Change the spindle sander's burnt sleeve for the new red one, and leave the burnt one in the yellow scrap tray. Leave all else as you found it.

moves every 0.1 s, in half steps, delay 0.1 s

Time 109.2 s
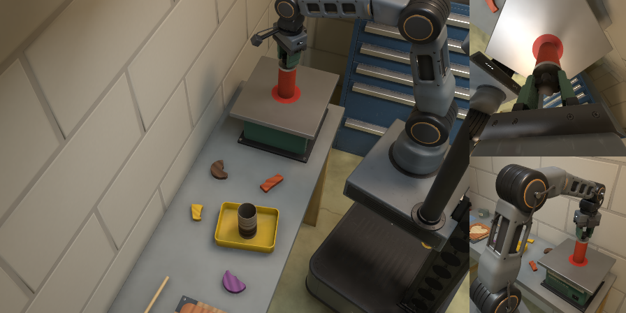C552 R538745535501600499459501591036e609677493

R498500500500602502500
R498500500500570500500
R498500500500526500500
hold
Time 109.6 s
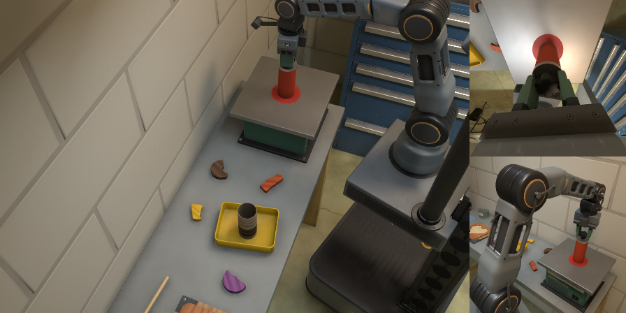C552 R538745535501600499527501596036e608677493

hold
R500500500500500500512
hold
hold
hold
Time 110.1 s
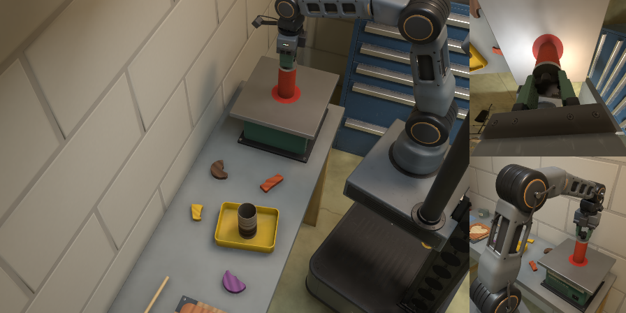C552 R538745535501600499529500596041e609677493

hold
hold
R500500500500484500500
R500500500500444502500
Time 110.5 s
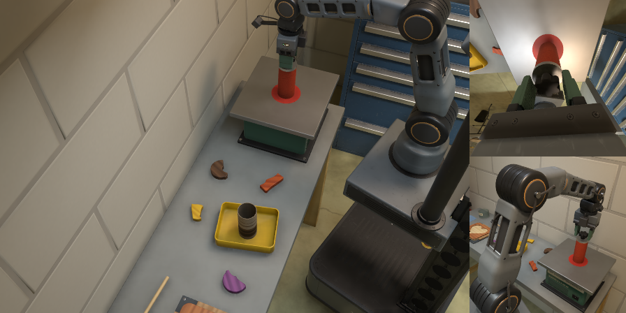C552 R538745535501600499528501596048e609677493

R500500500500412502500
R500500500500402500500
R500500502502402500500
R500500500500400500500
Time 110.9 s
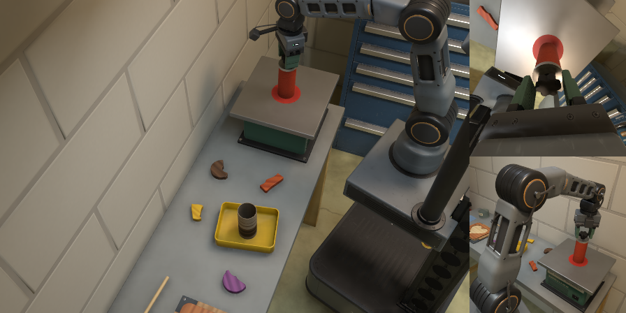C552 R537745535501600499464501593048e609677493

R500500500500400500500
R500500500500402500500
R500500500500402500500
R500500500500400500500
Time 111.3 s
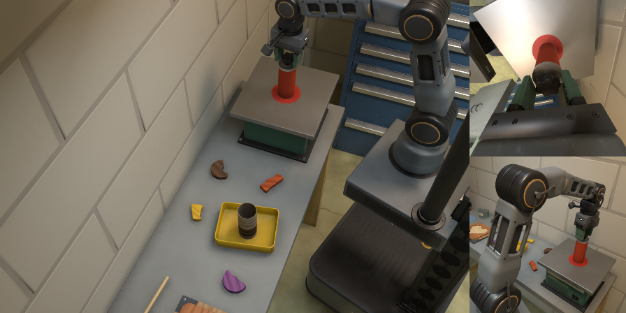C552 R538745535501600499410501543048e609677493

R500500500500400500500
R500500500500400500500
R500500500500400500500
R500500500500402500500
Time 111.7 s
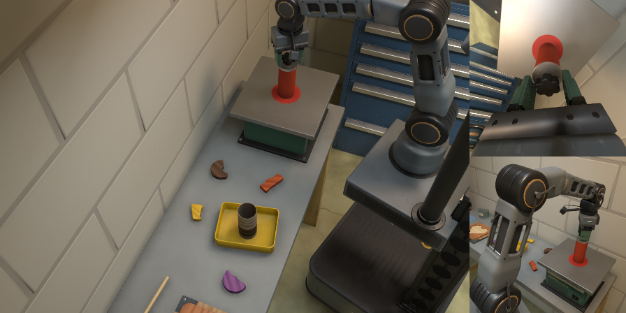C552 R537745535501600499405500469048e609677493

R500500500500402500500
R500500500500400500500
R500500502500400500500
R500500502500402500500
